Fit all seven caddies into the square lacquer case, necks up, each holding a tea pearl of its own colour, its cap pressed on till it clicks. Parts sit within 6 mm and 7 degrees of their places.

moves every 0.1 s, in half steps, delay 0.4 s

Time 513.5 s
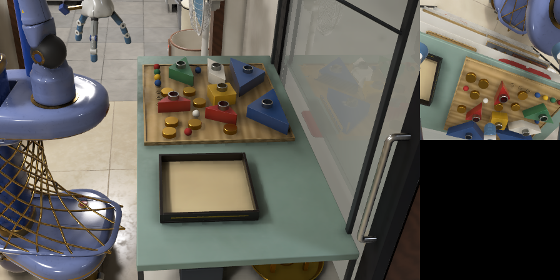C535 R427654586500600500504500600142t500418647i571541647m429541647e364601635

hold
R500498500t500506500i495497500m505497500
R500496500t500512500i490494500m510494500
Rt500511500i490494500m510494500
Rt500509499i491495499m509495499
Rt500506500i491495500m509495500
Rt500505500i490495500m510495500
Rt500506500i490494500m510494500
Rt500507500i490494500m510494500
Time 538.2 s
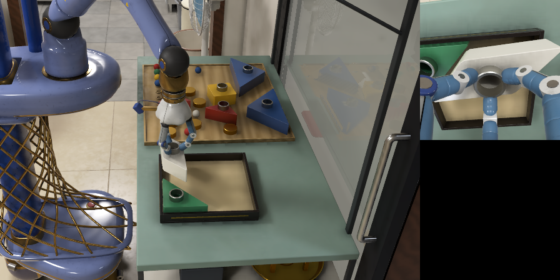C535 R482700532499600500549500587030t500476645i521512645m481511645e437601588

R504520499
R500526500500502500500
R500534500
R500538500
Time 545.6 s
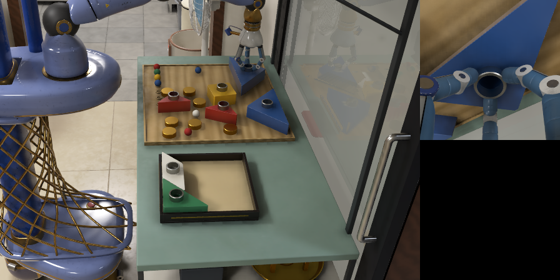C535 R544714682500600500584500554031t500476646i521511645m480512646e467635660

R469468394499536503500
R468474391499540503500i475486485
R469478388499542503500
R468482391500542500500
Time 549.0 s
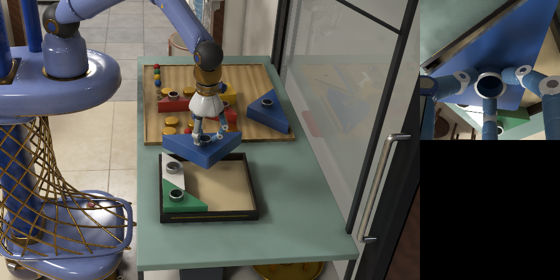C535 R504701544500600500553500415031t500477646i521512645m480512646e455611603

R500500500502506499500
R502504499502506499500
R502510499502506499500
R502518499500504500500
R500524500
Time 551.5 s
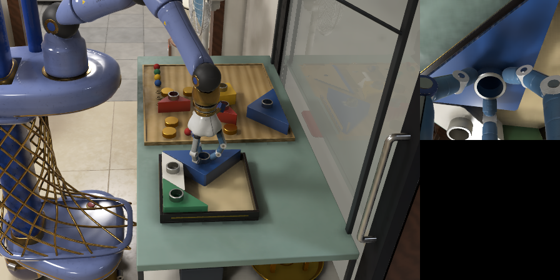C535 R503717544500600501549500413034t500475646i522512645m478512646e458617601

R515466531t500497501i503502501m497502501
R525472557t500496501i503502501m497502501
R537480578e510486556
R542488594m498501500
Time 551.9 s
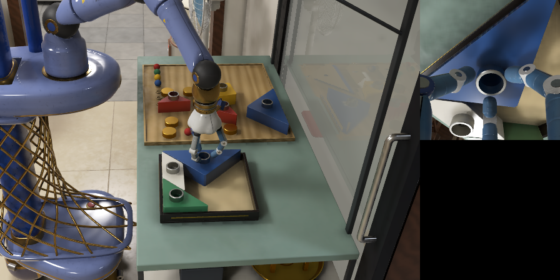C535 R503714545500600501549501413042t500471646i525514646m475514646e458616601

R544490601501502502500
R545492603
R547494602
R547496604
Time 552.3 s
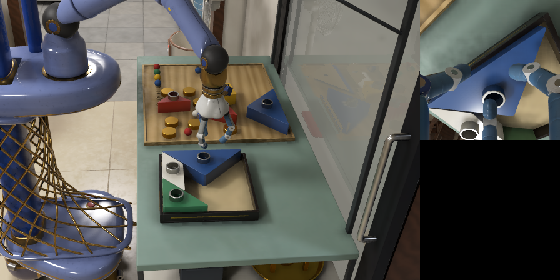C535 R509709558501600501549500413050t500466647i529517646m471516647e458612609

R545496603
R545496603
R545498603
R545498603
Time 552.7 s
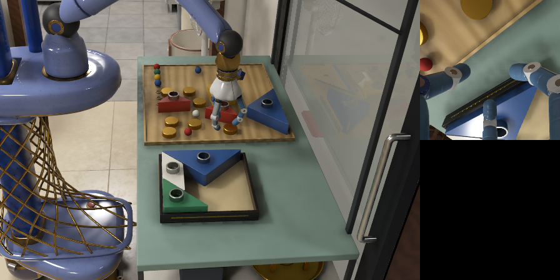C535 R519707579500600501548501412052t500466647i529517647m470517647e460611622

R545498603500502500500
R547498602
R547498602
R545498603
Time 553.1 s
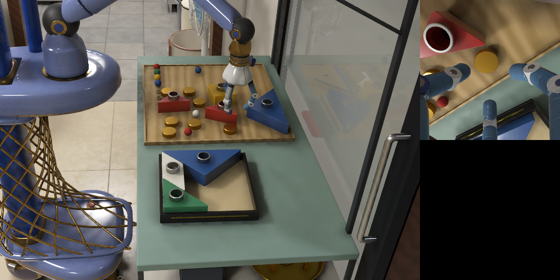C535 R528707601500600501548501412052t500466647i529517647m470517647e462612632

R545500603
R545500603
R544500601
R541500592
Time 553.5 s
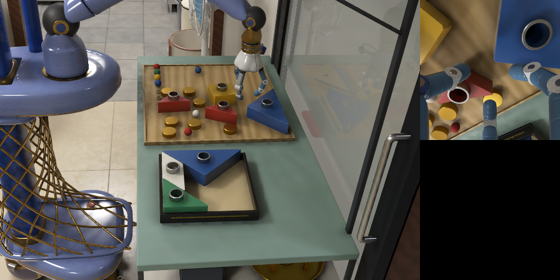C535 R538706622499600500547500412052t500466647i529517647m470517647e464617642

R537500578
R527500554
R515500533
R505500515
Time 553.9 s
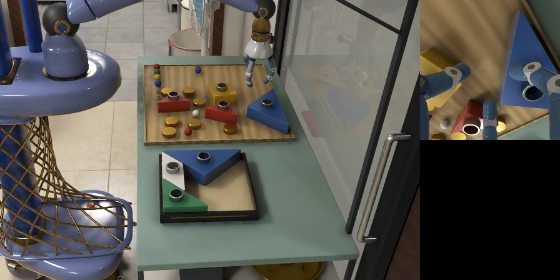C535 R547706644499600500547500412052t500466647i529517647m470517647e468627648

R502500506
hold
hold
B500499500
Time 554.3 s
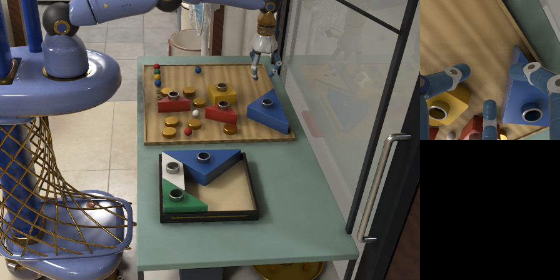C535 R552706654499600500547500412052t500466647i529517647m470517647e471640648

B500492500
B500479500
B501465500
B501455500
B502450500
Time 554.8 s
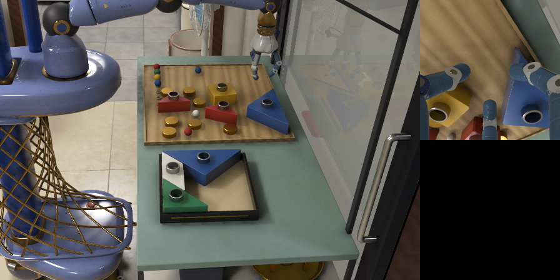C535 R552706654500600500547500412052t500466647i529517647m470517647e471641648

B501450500
B501456500
B501467500
B501481500
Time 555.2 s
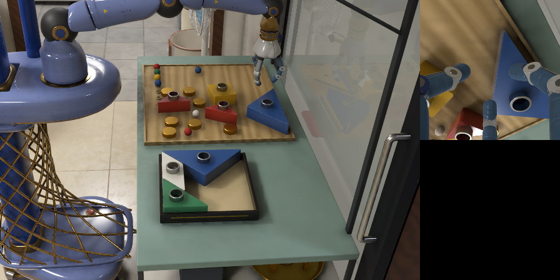C535 R554706641500600500547500412052t500466647i529517647m470517647e473641635

hold
hold
hold
hold
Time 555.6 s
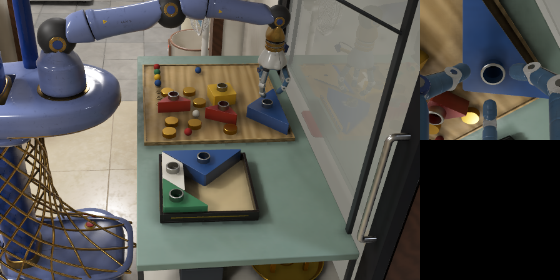C535 R556706623500600500547500412052t500466647i529517647m470517647e476641617

hold
hold
R498506501
R496514501
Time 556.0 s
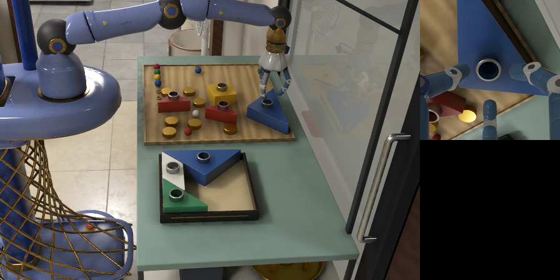C535 R557706622500600500547500412052t500466647i529517647m470517647e476641615

R494526502
R496534501
R498530501
R500520500
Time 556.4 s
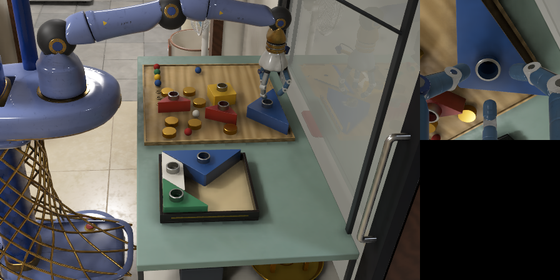C535 R557707622500600500547500412052t500466647i529517647m470517647e476641616

R500510500
hold
hold
hold
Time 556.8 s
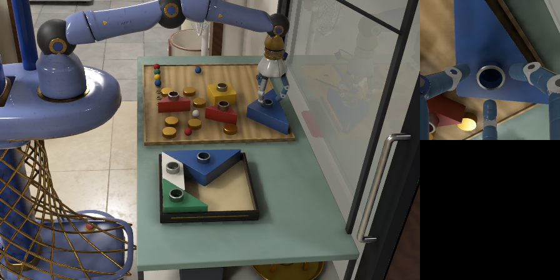C535 R556713622499600500547500412052t500466647i529517647m470517647e476641617

hold
hold
R501498496
hold
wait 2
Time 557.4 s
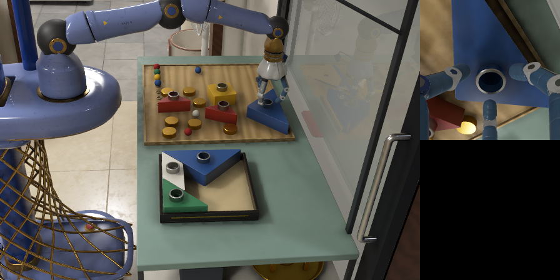C535 R556714622500600500547500412052t500466647i529517647m470517647e476641617

R499510503499500498500
R499516503t500504500i498499500m503498500
R501512502t500509500i493496500m508496500
Rt500503499i497498499m504498499
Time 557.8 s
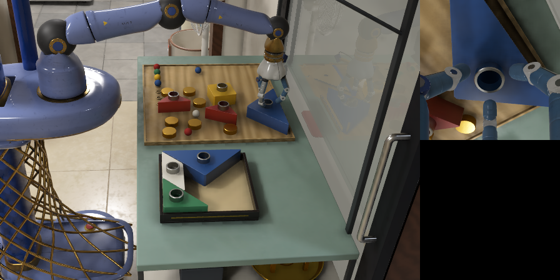C535 R556714622500600500547500412052t500466647i529517647m470517647e476641617

R500500500t500511496i486492495m514492494
Rt500505500i497498500m504498500
Rt500502501i502501501m498501501
Rt500505498i492496497m509495497
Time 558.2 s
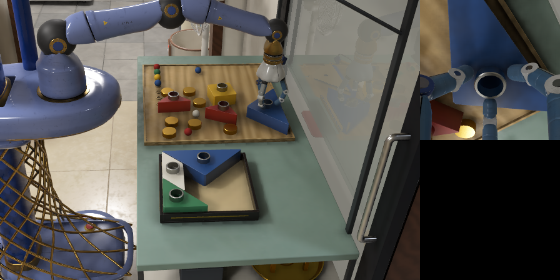C535 R556716622500600500547500412042t500472647i526515647m475515647e475641618

Rt500515492i479488489m521488488
R500498500t500522488i471483482m530483481
R500486500i473484483
R499472498m528484482
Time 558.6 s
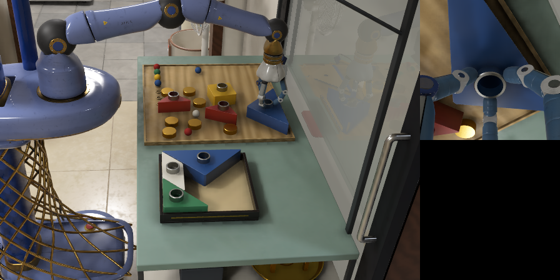C535 R556716622500600500547500412035t500475647i523513646m477513646e475641618

R497450491
R491434478i473486484
R481434449
R471448419
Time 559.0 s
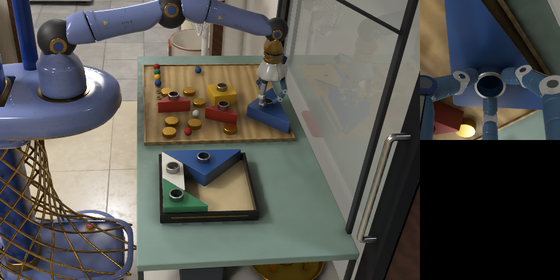C535 R556715622500600500547500412030t500477645i521511645m480512645e475641618

R464464398
R461474391498502501500
R460482391
R459486389
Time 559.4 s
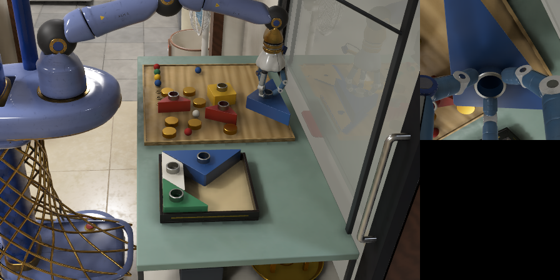C535 R553703615501600500547500412030t500477645i521511645m480512645e473631617

R459492389501502502500
R460494387e491478459
R461496389
R461498389
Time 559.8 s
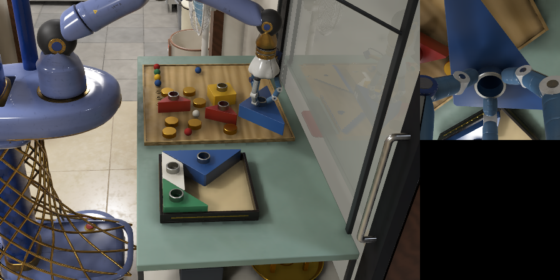C535 R545698592501600500546499411030t500477645i521511645m480512645e468617611

R460502387498502501500
R458504387
R459504389
R461504391
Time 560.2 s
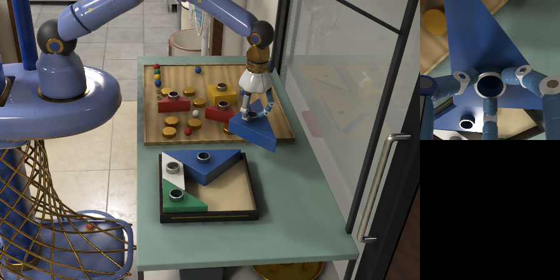C535 R537698569500600501545500411030t500477645i521511645m480512645e466612602

R464504398
R468504411
R477504436i473487484m527483482
R485502461
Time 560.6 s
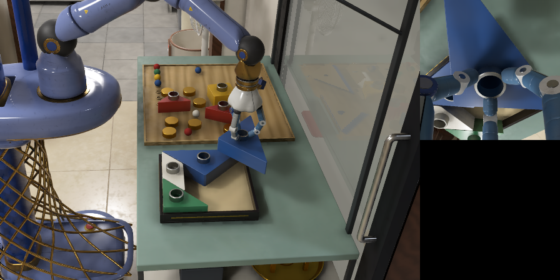C535 R528699546500600500545500411030t500477645i521511645m480512645e465610590

R494500483
R498498494
hold
hold
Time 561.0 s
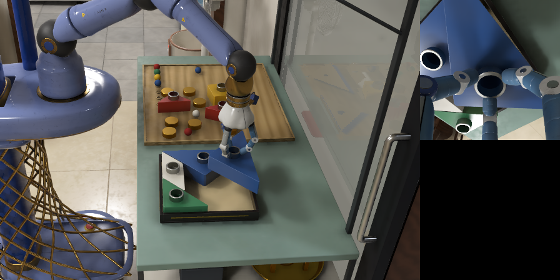C535 R522700529500600500545500411030t500477645i520512645m480511645e464612580

R500498500499502498500
R500498500501504496500
R500502500501506496500
R500508500501506496500
R500518500
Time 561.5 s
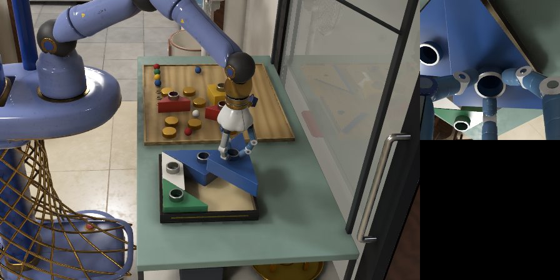C535 R522700528500600500545500411030t500477645i520512645m480511645e464613578

R500524500i474485485m528484482
R498532501
R498536501
R501538502
